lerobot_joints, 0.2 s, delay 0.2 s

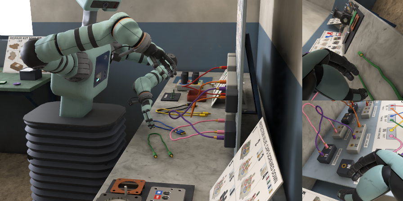R joints 105 116 -80 98 150 -68 -62, 479 -460 385, 58 -20 -79, 33 94 0, 27, tips 13 20 104, 18 59 105, 3 59 105. L joints 75 41 -92 133 24 -60 65, 338 -51 67, 37 -19 -91, -14 96 -25, 27, tips 13 -20 104, 18 -59 105, 4 -59 105. Torso joints 212. Base. Camera 673 -1674 659, -19 94 -28, 98 20 -2
{"right_j1.pos": 104.5, "right_j2.pos": 116.3, "right_j3.pos": -79.9, "right_j4.pos": 98.3, "right_j5.pos": 150.3, "right_j6.pos": -68.4, "right_j7.pos": -61.9, "right_grip.pos": 33, "right_thumb_x.pos": 12.6, "right_thumb_y.pos": 19.6, "right_thumb_z.pos": 104.2, "right_index_x.pos": 17.5, "right_index_y.pos": 59.0, "right_index_z.pos": 105.4, "right_middle_x.pos": 3.2, "right_middle_y.pos": 59.1, "right_middle_z.pos": 105.1, "left_j1.pos": 75.4, "left_j2.pos": 41.1, "left_j3.pos": -91.7, "left_j4.pos": 133.4, "left_j5.pos": 24.0, "left_j6.pos": -60.4, "left_j7.pos": 65.2, "left_grip.pos": 33, "left_thumb_x.pos": 13.3, "left_thumb_y.pos": -19.5, "left_thumb_z.pos": 104.1, "left_index_x.pos": 18.2, "left_index_y.pos": -58.9, "left_index_z.pos": 105.5, "left_middle_x.pos": 3.7, "left_middle_y.pos": -58.7, "left_middle_z.pos": 105.0, "t1.pos": 212.0, "forward.pos": 0.0, "left.pos": 0.0, "turn_left.pos": 0.0}

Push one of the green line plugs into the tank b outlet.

{"right_j1.pos": 104.5, "right_j2.pos": 116.3, "right_j3.pos": -80.0, "right_j4.pos": 98.1, "right_j5.pos": 150.4, "right_j6.pos": -68.4, "right_j7.pos": -62.2, "right_grip.pos": 33, "right_thumb_x.pos": 12.2, "right_thumb_y.pos": 19.9, "right_thumb_z.pos": 104.4, "right_index_x.pos": 17.3, "right_index_y.pos": 58.2, "right_index_z.pos": 105.7, "right_middle_x.pos": 3.3, "right_middle_y.pos": 58.3, "right_middle_z.pos": 105.1, "left_j1.pos": 80.2, "left_j2.pos": 41.4, "left_j3.pos": -93.1, "left_j4.pos": 131.4, "left_j5.pos": 25.1, "left_j6.pos": -52.5, "left_j7.pos": 59.2, "left_grip.pos": 33, "left_thumb_x.pos": 13.2, "left_thumb_y.pos": -19.5, "left_thumb_z.pos": 104.1, "left_index_x.pos": 18.2, "left_index_y.pos": -58.9, "left_index_z.pos": 105.5, "left_middle_x.pos": 3.1, "left_middle_y.pos": -58.0, "left_middle_z.pos": 105.5, "t1.pos": 212.0, "forward.pos": 0.0, "left.pos": 0.2, "turn_left.pos": 0.0}
